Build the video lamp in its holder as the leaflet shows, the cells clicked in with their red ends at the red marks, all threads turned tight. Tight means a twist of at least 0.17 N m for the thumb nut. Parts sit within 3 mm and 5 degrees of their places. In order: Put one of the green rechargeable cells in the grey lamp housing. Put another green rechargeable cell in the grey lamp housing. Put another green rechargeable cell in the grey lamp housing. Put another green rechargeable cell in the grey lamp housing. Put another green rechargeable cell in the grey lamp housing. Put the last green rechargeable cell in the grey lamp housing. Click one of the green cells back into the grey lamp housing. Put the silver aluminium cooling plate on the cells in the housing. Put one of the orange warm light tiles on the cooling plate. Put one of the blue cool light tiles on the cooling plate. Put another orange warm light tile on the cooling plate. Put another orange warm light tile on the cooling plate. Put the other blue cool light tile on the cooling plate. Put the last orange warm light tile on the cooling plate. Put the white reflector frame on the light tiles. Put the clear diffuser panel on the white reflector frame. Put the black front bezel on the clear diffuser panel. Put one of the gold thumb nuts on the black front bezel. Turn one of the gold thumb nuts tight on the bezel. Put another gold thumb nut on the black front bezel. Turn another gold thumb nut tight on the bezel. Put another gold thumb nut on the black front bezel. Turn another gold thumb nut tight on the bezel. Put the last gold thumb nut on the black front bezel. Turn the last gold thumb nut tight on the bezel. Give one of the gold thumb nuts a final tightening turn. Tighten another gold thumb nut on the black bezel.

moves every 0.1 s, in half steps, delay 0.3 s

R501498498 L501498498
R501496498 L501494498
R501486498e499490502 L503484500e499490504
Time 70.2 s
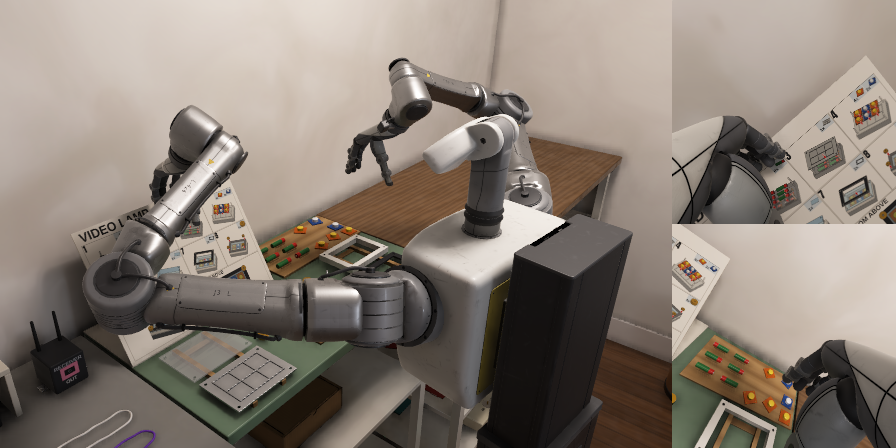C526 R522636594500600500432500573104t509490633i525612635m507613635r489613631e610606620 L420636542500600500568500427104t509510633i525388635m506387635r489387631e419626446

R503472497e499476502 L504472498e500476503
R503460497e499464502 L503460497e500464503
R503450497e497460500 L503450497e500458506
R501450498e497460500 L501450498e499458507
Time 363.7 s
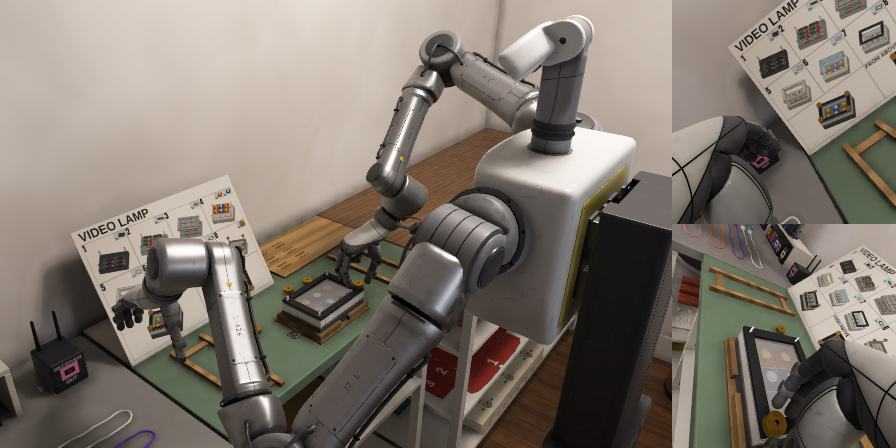C526 R515685552498600500402498478028t515529634i525573636m507573635r489543571e566568606 L421665469500600500577500436104t507524626i525374626m507374627r489373623e484663393

hold
R503500500t501503500i500496500m500496500
R503502500t501505500i500495500m500495500e506510508
R503504500i500494500m500495500e509518511
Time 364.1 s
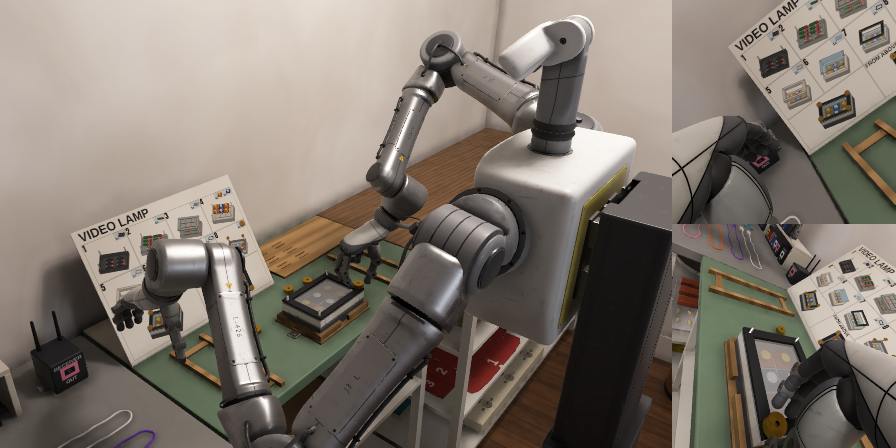C526 R515685552498600500402498478028t515529634i525573636m507573635r489543571e567568606 L421665470500600500577500436104t507524626i525374626m507374627r489373623e484663393

R503504500500504500500t500499500i500498500m500499500e511526512
R503502500500526500500t500504499i500499499m500499499e519546524
R503500500500552500500t501509497i500497498m500497498r500501497
R503500500500584500500t501511497i499496498m500496498r500500497
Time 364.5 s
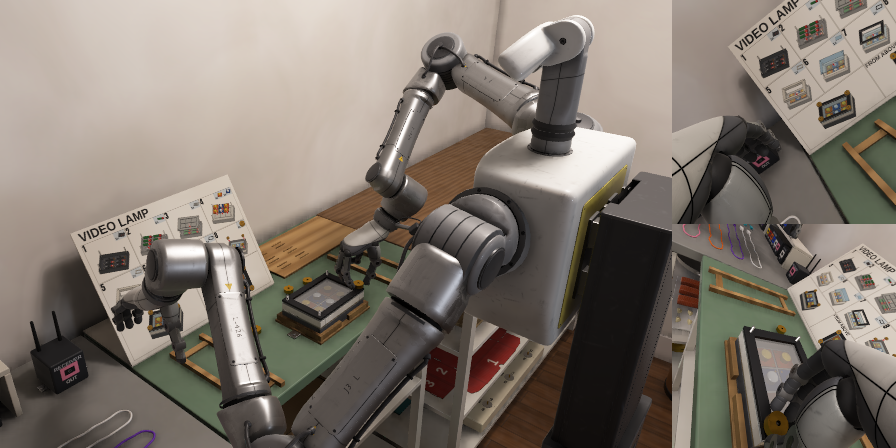C526 R515686552499600500402498479020t515531634i525568636m507568636r489543571e568571608 L421665469500600501577500436104t507524626i525374626m507374627r489373623e483663393

R503500497502608501500t501511497i499494498m500496498r500500497e449580483
R503500497502618501500t500509498r500500497e420572456
R501500496502622501500t500509498r500500497
R501498496502622501500t500509498r500501497e427574444
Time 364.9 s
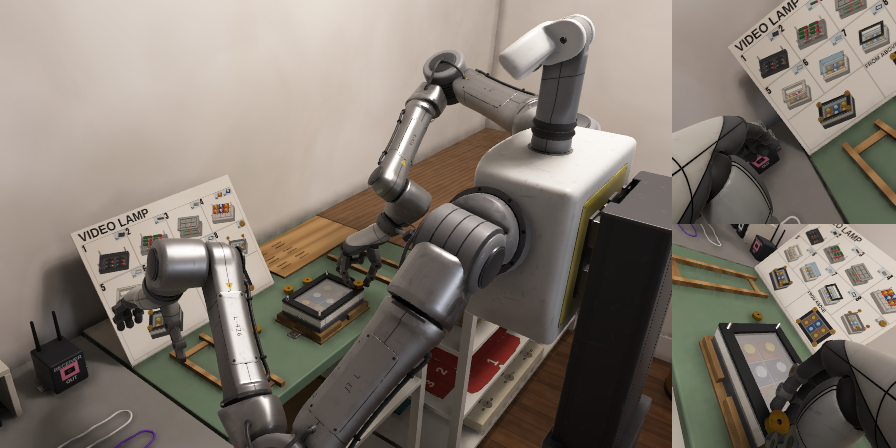C526 R515686552499600500403499525017t516534633i526568635m507566634r489544568e565587610 L422665470500600500577500436104t507524626i525374626m507374627r489373623e484663393

R503500497503622500500t500510497m500496499r500501497e420530433
R501500498501622498500t500510497i499494499r500501497e415476418
R500498497503622500500t500510497r500501497e430464428
R498498499503622500500t500510497m500497499e455482451
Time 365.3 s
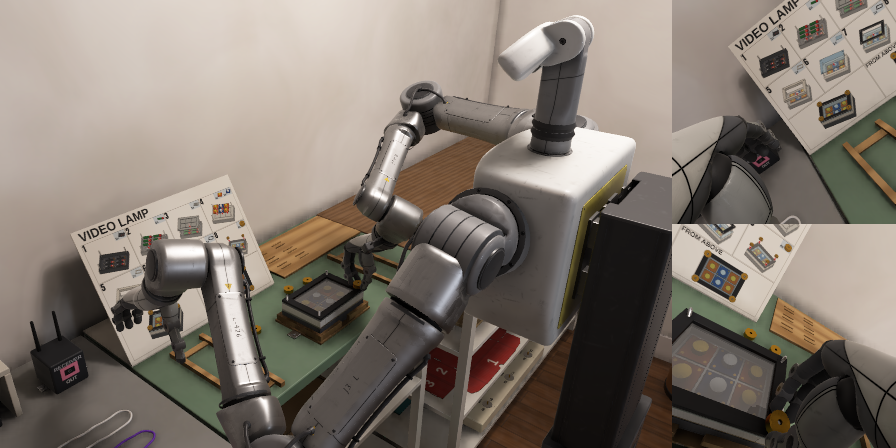C526 R515687551499600500458499591016t516534634i526567635m507566634r489544564e550599598 L421665469500600500577500436104t507524626i525374626m507374627r489373623e483663393

R499500502500622500500t500509498r500501498e484512481
R500500503500622500500t500510498r500501499e500518500
R500500503500622500500t500510497e509524511
R497500503500624500500t500511497
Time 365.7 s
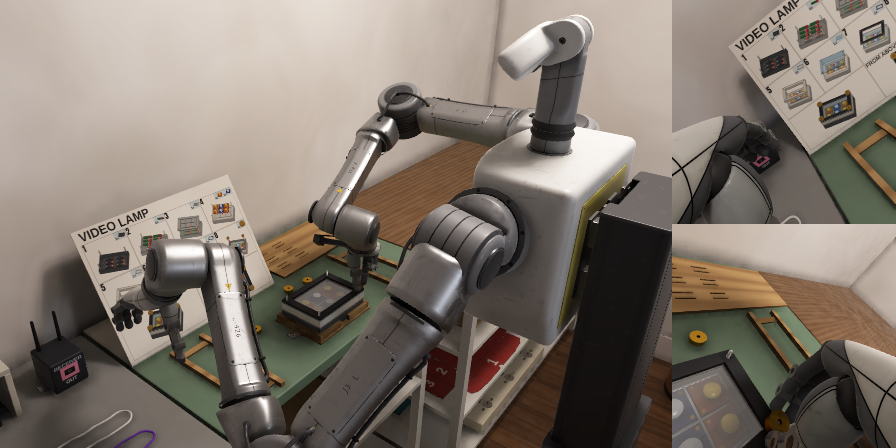C526 R515686551501600502545498589016t516534633i526567635m507566634r489545561e540595588 L421665469500600501577500436104t507524626i525374626m507374627r489373623e484663393

R497500503499624502500t500510497
R499500504499624502500t500509497
R502500504499622502500t500509498
R502500504499622502500t500509498
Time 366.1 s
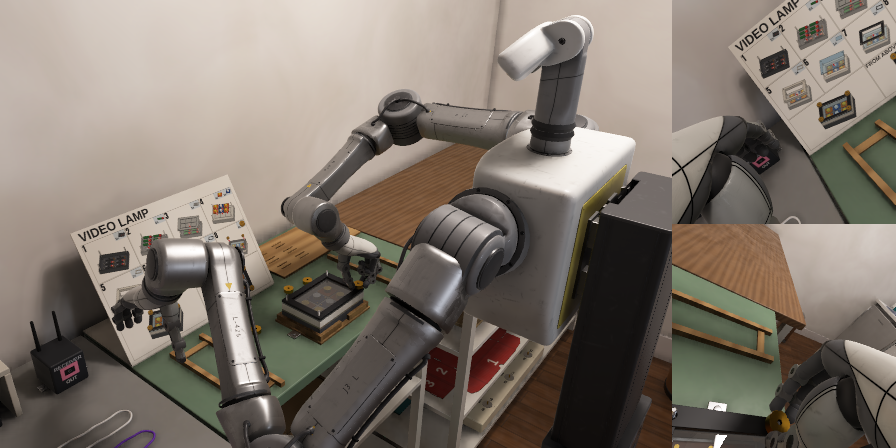C526 R514686551502600501598497521016t516534634i526567635m507566634r489546560e545602593 L421665469500600501577500436104t507524626i525374626m507374627r489373623e484663393

R502500504500622503500t500509498
R502500504500624503500t500509497
R503500505499624502500t500509497
R503500505499624502500t500509497
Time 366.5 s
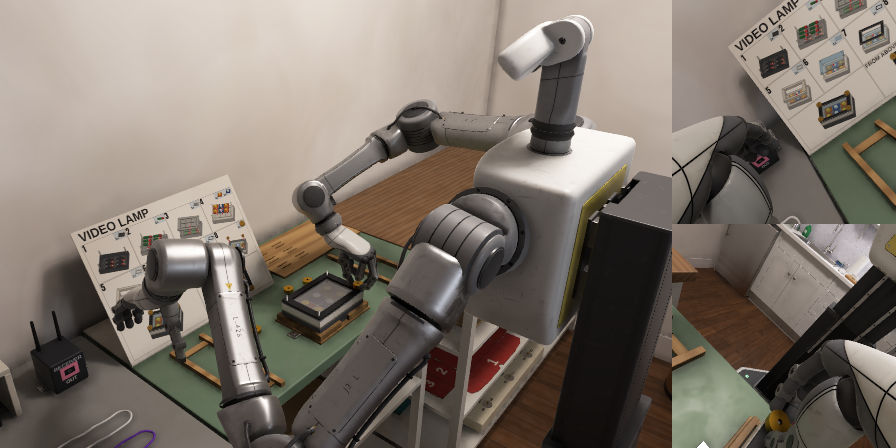C526 R514686551502600499578498437016t516534634i526567635m507566634r489546560e561608606 L421665470500600501577500436104t507524626i525374626m507374627r489373623e484663393

R503500505499620502500t500509498
R503500503499598504500t500509498
R503500503499572504500t500509498
R502498501499540502500t500509497
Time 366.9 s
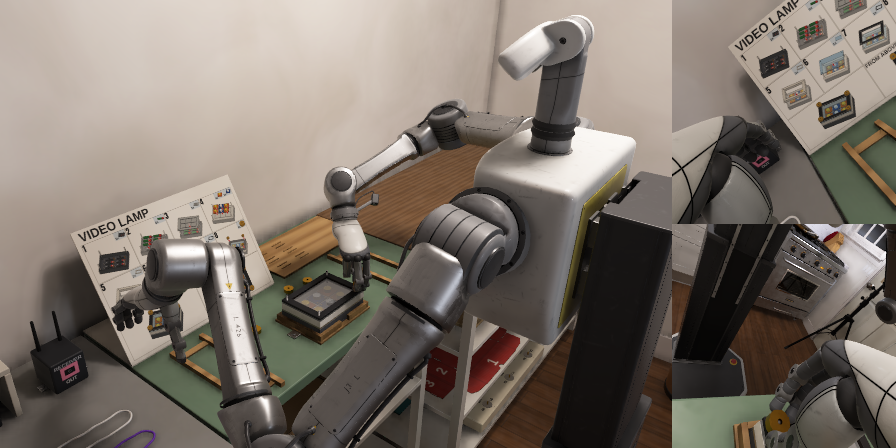C526 R514687551501600499499499400016t516534633i526567635m507566634r489546560e583608617 L421665469500600501577500436104t507524626i525374626m507374627r489373623e484663393

R502498501499514502500t500509497
Rt500509497
Rt499507498m500497499
R503498500500496500500t499504499i499496499m500499500
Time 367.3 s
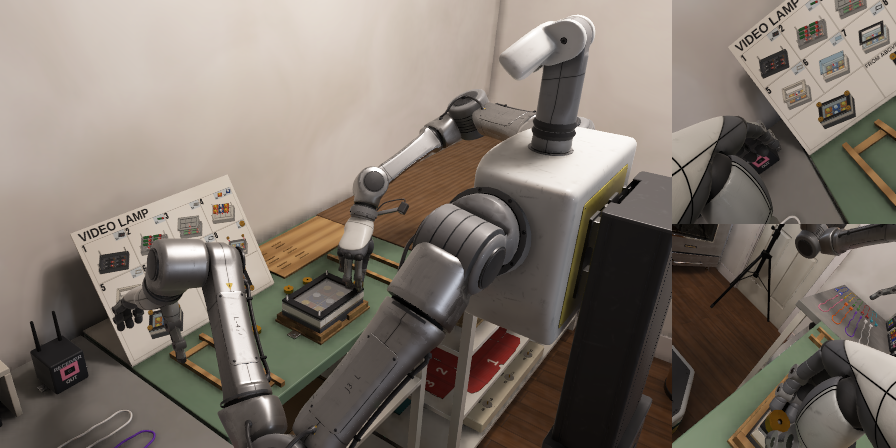C526 R515686552500600498457499410016t516534634i526567635m507566634r489546560e589605620 L421665469500600501577500436104t507524626i525374626m507374627r489373623e484663393

R502496501500476500500t500501500i500499500
R500494500502450501500t500499500i500501500m500500499
R500488500502418501500m500501500
R501482498500392500500
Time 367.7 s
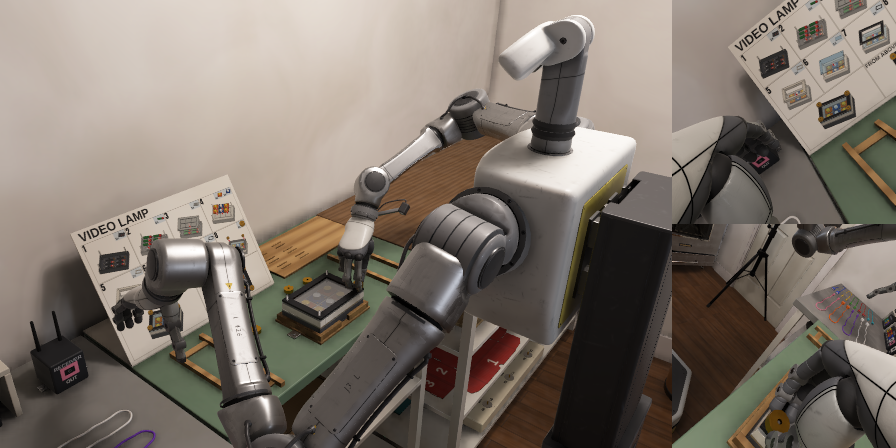C526 R515686552500600498460498409017t516534634i526568635m507566635r489546560e588606619 L421665470500600500577500436104t507524626i525374626m507374627r489373623e484663393

R501484496501380498500t500499500i500501500m500501500
R500490497501378498500t500497500i500503500m500503500
R500496497501378498500i500504500m500504500r500498505
R503498497501378498500r500499506
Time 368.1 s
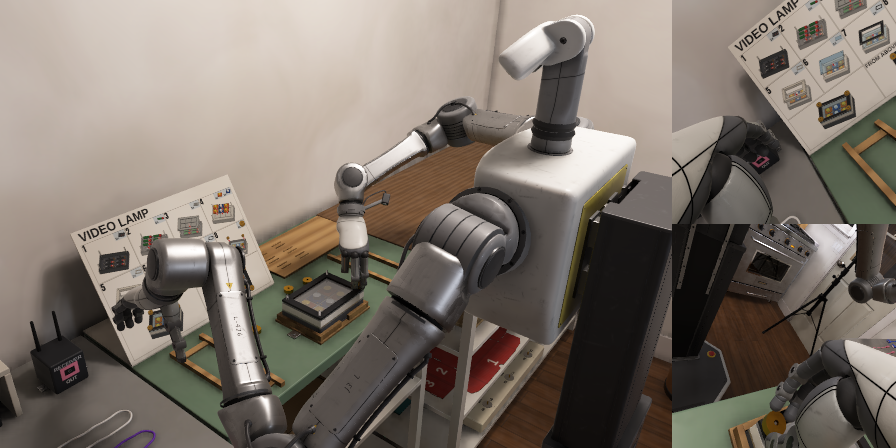C526 R514684552500600498523498403019t516533634i526569635m507567635r489546560e573609613 L421665470500600500577500436104t507524626i525374626m507374627r489373623e484663393

R503498497503378500500t500498501m500502501r500499507
R504498498504378501500r500499506
R504498498504378501500m500501500r500499505
R503498500503378500500
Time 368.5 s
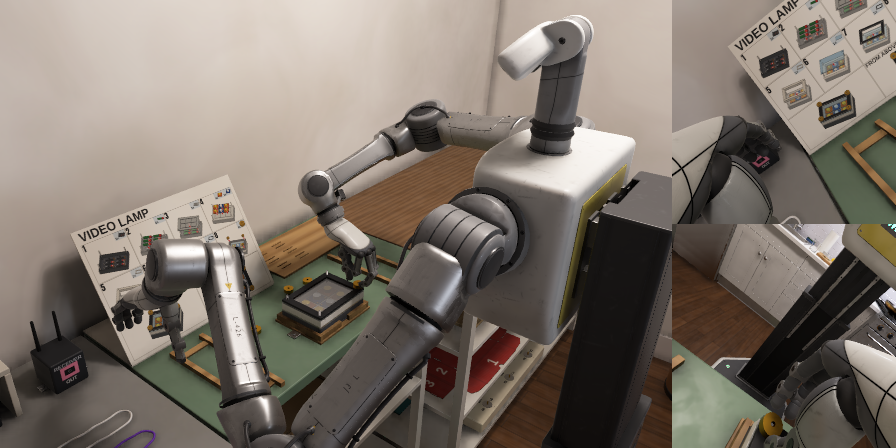C526 R514683551501600498591498458026t515530634i526573635m507571635r489545565e553606600 L421665469500600500577500436104t507524626i525374626m507374627r489373623e484663393

R503498500503378500500
R504498501504378501500e467442465
R504498501503378503500
R504498501502378501500
